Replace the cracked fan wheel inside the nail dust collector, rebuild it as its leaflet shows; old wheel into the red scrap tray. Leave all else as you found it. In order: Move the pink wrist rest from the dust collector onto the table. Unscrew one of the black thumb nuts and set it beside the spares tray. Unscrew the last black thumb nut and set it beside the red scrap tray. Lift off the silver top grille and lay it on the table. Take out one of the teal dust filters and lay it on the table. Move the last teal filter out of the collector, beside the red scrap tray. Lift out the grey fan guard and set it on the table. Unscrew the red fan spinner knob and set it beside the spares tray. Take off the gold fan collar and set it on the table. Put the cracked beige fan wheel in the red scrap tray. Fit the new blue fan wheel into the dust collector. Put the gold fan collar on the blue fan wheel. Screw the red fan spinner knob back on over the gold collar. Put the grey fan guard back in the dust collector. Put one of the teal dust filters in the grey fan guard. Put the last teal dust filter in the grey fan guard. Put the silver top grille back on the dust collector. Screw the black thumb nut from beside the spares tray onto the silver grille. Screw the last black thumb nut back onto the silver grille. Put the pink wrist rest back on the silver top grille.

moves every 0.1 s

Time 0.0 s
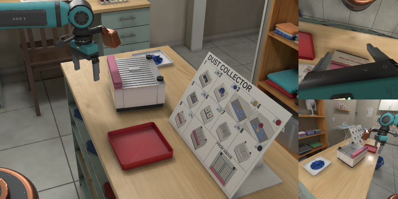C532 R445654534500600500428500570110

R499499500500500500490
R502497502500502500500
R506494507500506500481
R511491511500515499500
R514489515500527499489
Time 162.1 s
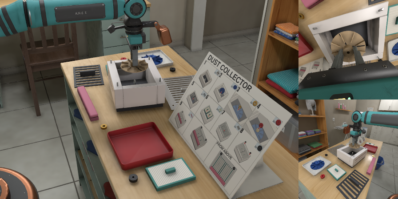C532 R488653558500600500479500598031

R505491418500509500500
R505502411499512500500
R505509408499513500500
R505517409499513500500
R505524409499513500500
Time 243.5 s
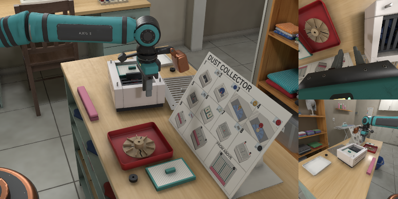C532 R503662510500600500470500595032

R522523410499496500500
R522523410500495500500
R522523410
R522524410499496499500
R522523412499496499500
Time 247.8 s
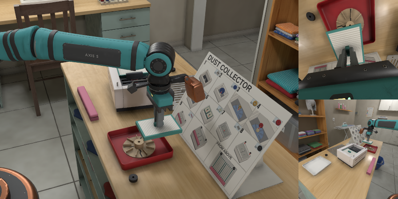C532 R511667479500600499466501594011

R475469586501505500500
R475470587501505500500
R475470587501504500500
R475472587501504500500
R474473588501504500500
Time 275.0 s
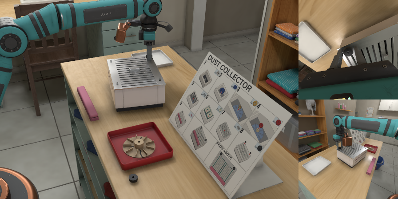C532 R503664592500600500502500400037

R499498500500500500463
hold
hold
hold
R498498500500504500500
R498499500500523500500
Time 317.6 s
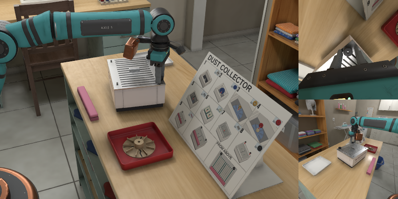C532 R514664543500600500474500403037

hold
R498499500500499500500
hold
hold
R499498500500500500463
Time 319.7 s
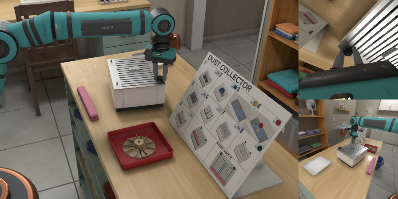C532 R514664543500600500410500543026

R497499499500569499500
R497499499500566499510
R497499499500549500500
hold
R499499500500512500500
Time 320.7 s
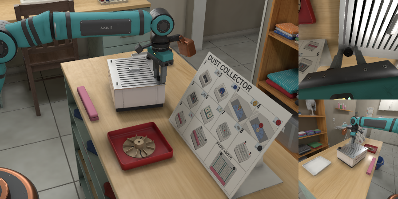C532 R514664543501600500440500580036

R499498500499432500500
R499499500500431500500
R498498500500431500500
R498498500500431500500
R499498500499431500500
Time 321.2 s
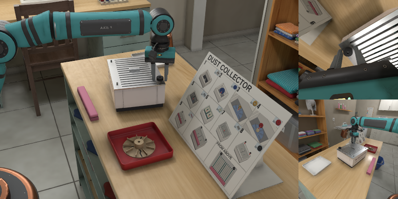C532 R514664543501600500400501501036

R499499500499431500500
R499499500499431501500
R499499500499431501500
R498498500499431501500
R499498500500435500500
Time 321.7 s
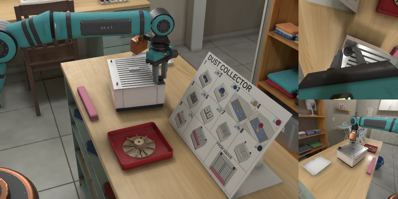C532 R514664543501600500439500421036

R498498500500452500500
R499498500500472500500
hold
hold
R498498500500499500500
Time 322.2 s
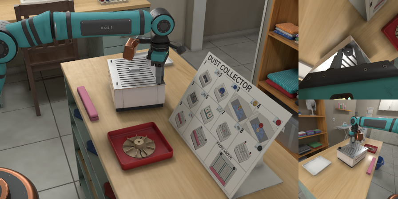C532 R514664543500600500477500403036

hold
hold
R499499500500500500464
R499499500
hold
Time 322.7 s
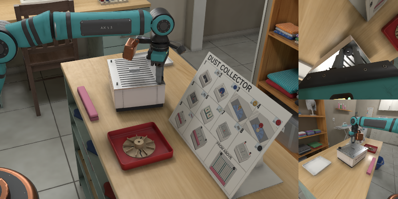C532 R514664543500600500477500403027

hold
R499499500500503500500
R499499500500520500500
R499500500500540500500
R499500500500557500500
R499500499500565500500
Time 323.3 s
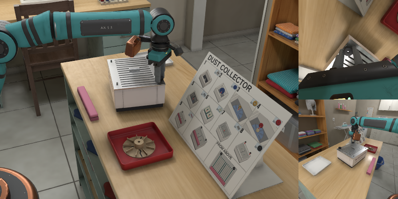C532 R514664543500600500448500414027

R499500499500568500500
R499500499500569500500
R498500499500570500500
R498500499500570500500
R498500499500570500500
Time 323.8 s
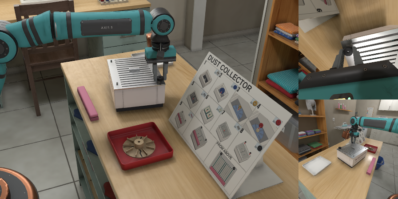C532 R514664543501600500401500489027

R498500499501569500500
R498500499501569500500
R498500499501569500500
R497500499500569500500
R497500499500566500510
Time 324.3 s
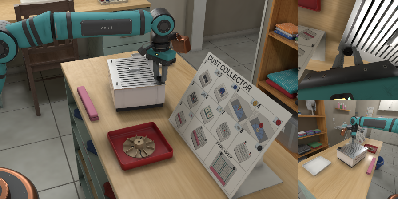C532 R514664543501600500431500572027

R497500499500549500500
R498499499500529500500
R498498500
R499498500500501500500
R498498500500481500500
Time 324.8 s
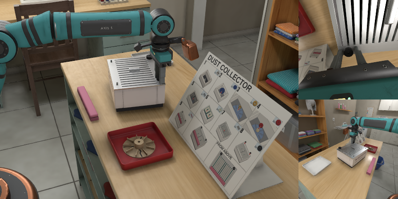C532 R514664542500600500467500594037

R499497500500460500500
R499498500500442500500
R499498500500434500500
R498498500500432500500
R498498500500431500500
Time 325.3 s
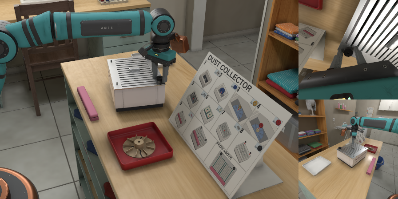C532 R514664543500600500416500554037

R498498500500431500500
R499498500500431500500
R499498500500431500500
R499498500500431500500
R499499500499431500500
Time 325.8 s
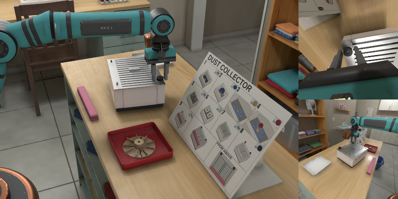C532 R514664543500600500406500465037

R499499500499431500500
R499499500499431500500
R498498500500435500500
R498498500500452500500
R498498500500472500500
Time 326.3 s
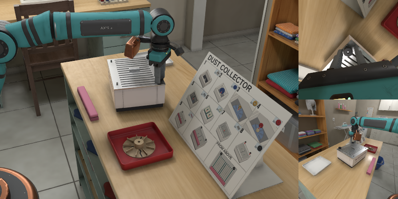C532 R514664543501600500467500406037

hold
hold
hold
hold
R499498500500500500463
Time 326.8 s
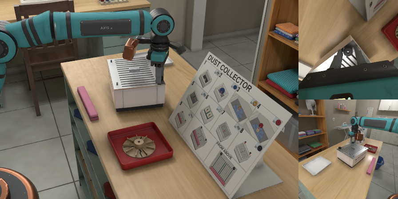C532 R514664543500600500477500403037

hold
hold
hold
R499498500500503500500
R499499500500520500500
R499499500500540500500
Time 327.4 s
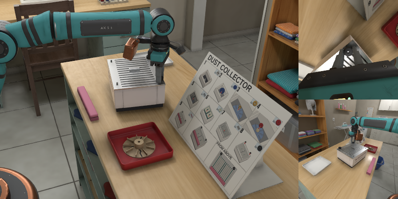C532 R514664543500600500468500405027

R499499500500557500500
R499499500500565500500
R499499500500568500500
R498499499500569500500
R498499499500569500500
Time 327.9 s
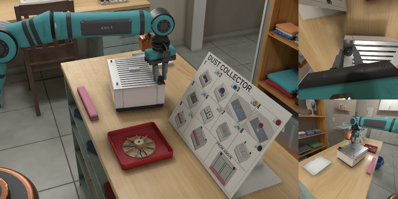C532 R514664543500600500407500462027

R498499499501569500500
R498499499501569500500
R498499499501569500500
R498499499500569500500
R498499499500569500500
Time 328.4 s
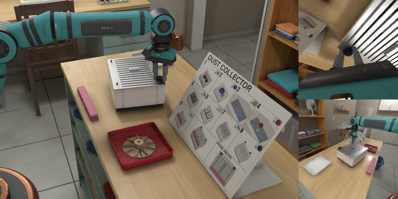C532 R514664543500600500414500551027

R497499499500569500500
R497499499500566500510
R497499499500549500500
hold
hold
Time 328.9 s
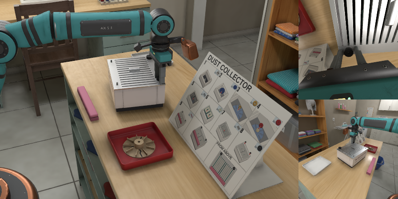C532 R514664542500600500466500594037

R499499501500500500500
R499498501500480500500
R499498500500460500500
R499497500500443500500
R499498500500435500500
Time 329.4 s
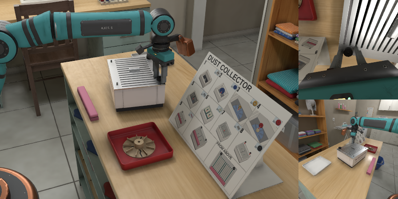C532 R514664543500600500433500574037

R498498500500432500500
R498498500500431500500
R498498500500431500500
R499498500500431500500
R499499500500431500500
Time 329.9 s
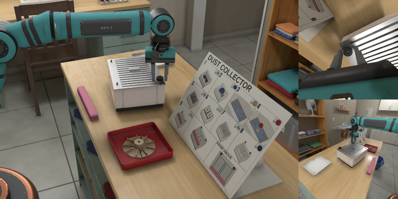C532 R514664543500600500400500492037

R499499500500431500500
R499499500500431500500
R499498500499431500500
R499498500499431500500
R498498500499434500500
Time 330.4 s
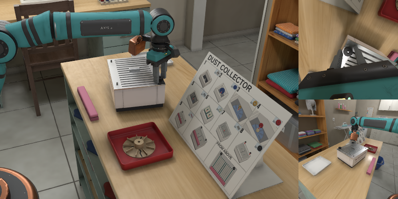C532 R514664543501600500446500416037

R498498500500451500500
hold
hold
hold
hold
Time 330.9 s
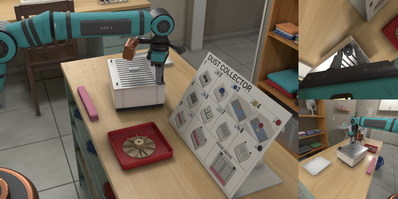C532 R514664543501600500477501403037

hold
R499499500499500500463
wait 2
R499499500500500500500
R499499500500503500500
R499499500500520500500
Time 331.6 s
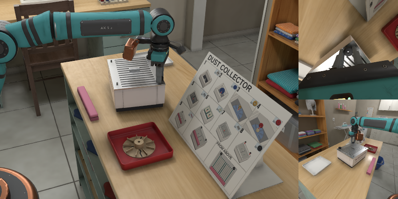C532 R514664543500600500477500403026

R499499500500540500500
R499499500500557500500
R499499500501565500500
R499499500501568499500
R498499500501569499500
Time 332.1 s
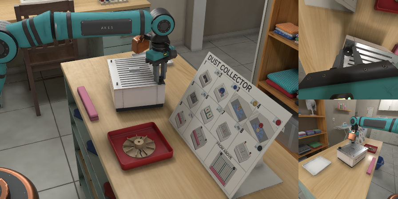C532 R514664543500600500421500438026

R498499499501569499500
R498499499501569499500
R498499499501569499500
R498499499500569499500
R498499499500569499500
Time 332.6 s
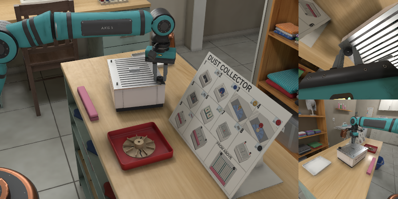C532 R514664543500600500403500525026

R498499499500569499500
R498499499500569499500
R497499499500566499510
R497499499500549499500
hold
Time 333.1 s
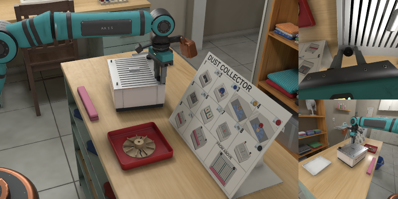C532 R514664542500600500458500591036

R498499500500512500500
R499499501500500500500
R499499501500480500500
R499498500500460500500
R499497500499443500500
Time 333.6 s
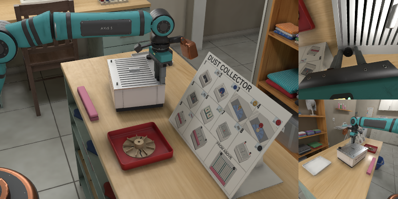C532 R514664543500600500453500588036

R499497500499435500500
R499498500500432500500
R498498500500431500500
R498498499500431500500
R498498500500431500500
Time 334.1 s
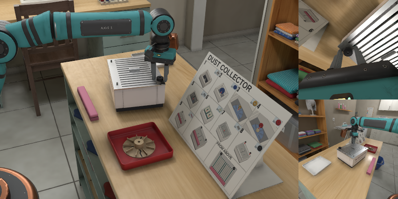C532 R514664543501600500402501520036

R499498500500431500500
R499499500500431500500
R499499500499431500500
R499499500499431500500
R498498500499431500500
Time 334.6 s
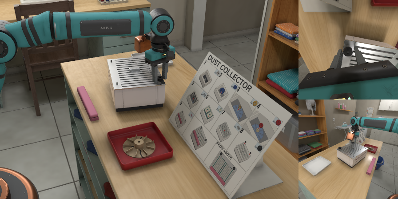C532 R514664543501600500425501434036

R499498500499434500500
R499498500500451500500
hold
hold
R498499500
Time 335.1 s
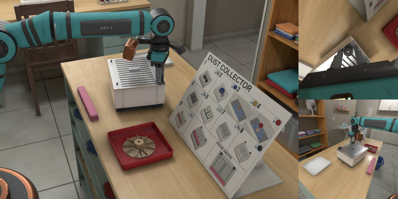C532 R514664543501600500476501403036

hold
hold
R498498500499500500464
hold
R499498500
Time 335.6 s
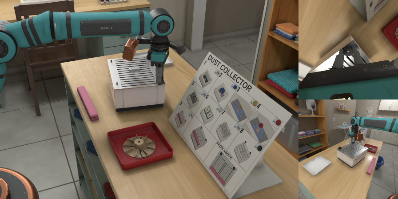C532 R514664543501600500477500403027

R499498500500500500500
R499498500500503500500
R499499500500520500500
R499499500500541500500
R499499500500557500500
R499499500501565500500
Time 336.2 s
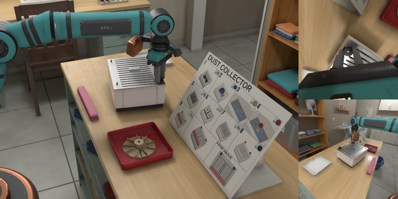C532 R514664543501600500441500420027

R499499500501568500500
R499499499501569500500
R498499499501569500500
R498499499501569500500
R498499499501569500500
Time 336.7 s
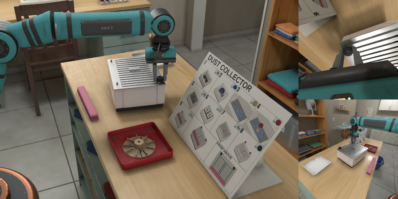C532 R514664543500600500400500498027

R498499499500569499500
R498499499500569499500
R498499499500569500500
R497499499500569500500
R497499499500566499510
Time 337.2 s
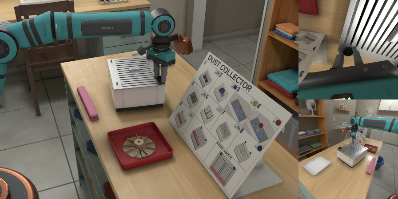C532 R514664543500600500438500579027

R497499499500549499500
hold
hold
R499499501500500500500
R499498501500480500500
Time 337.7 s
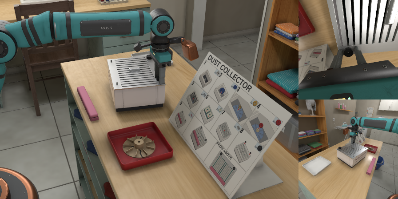C532 R514664542501600500466500594037

R499498500500460500500
R499498500500443500500
R499498500499435500500
R499498500499432500500
R498498500500431500500
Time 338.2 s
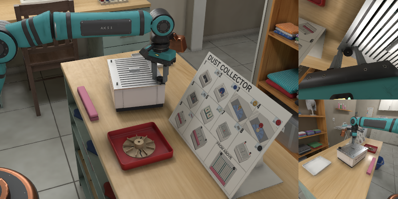C532 R514664543501600500411501546037

R498498500500431500500
R498498500500431500500
R499498500500431500500
R499498500499431500500
R499499500499431500500
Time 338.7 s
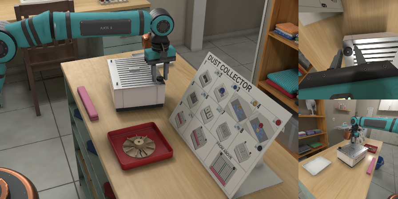C532 R514664543501600500410501457037

R499499500499431500500
R498499500499431501500
R499498500499434501500
R499498500499451500500
R499498500
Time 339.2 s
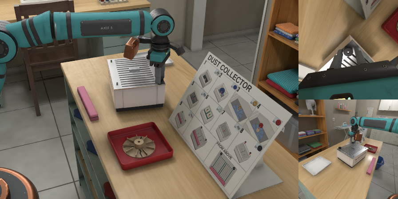C532 R514664543501600500472500404037

R498498500500488500500
hold
hold
hold
R499498500500501500463
hold
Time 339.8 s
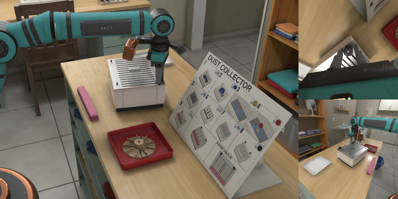C532 R514664543500600500477500403033

hold
hold
R499499500500503500500
R499499500500518500500
R499499500500537500500
R499499500500552500500
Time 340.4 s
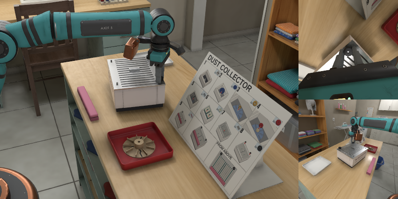C532 R514664543500600500463500407026

R499499500500559500500
R499499500500562500500
R498499500500562500500
R498499499500563500500
R498499499500562500500
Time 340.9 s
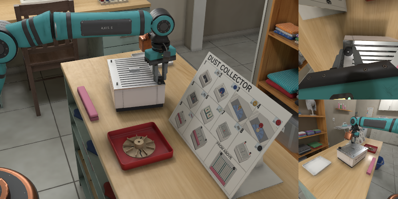C532 R514664543500600500407500462026

R498499499500557500500
R498499499500551500500
R498499499500546500500
R498499499501543500500
R498499499501542500500
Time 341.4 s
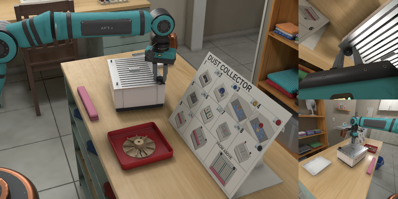C532 R514664543500600500405501530026

R498499499501542500500
R497499499500543500500
R497499499500543500500
R497499499500542500500
R497499500500542500500
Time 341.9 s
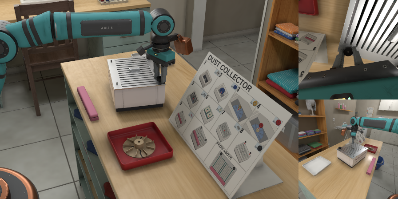C532 R514664543501600500436501577026

R497499500500542500500
R497499500500540500500
R497499500501530500500
hold
hold
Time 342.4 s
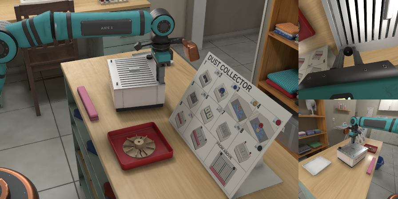C532 R514664543501600500478501597026

hold
hold
hold
R499498500500500500500
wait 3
R498498500500500500510
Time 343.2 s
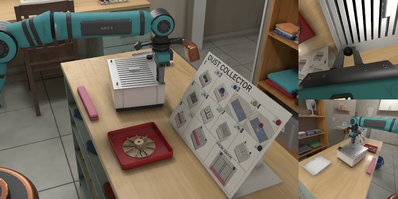C532 R514664543501600500480500598026

hold
R498498500500498500500
R498499500500482500500
R497499500500460500500
R497499500500440500500
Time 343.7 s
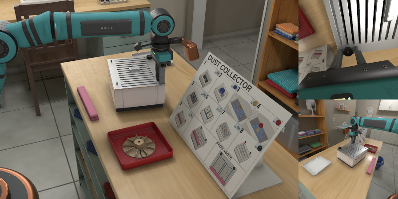C532 R514664543501600500466500594036

R497498500500429500500
R498498500500424500500
R499498500499422500500
R499499500499422500500
R499499500499422500500
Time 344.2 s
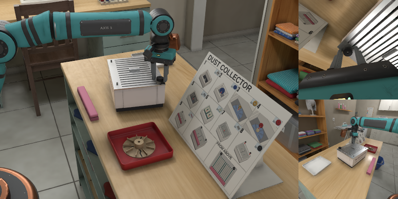C532 R514664543501600500403501524036

R499499500500422501500
R499498500500422501500
R499498500500422501500
R498498500499422500500
R498498500499438500500
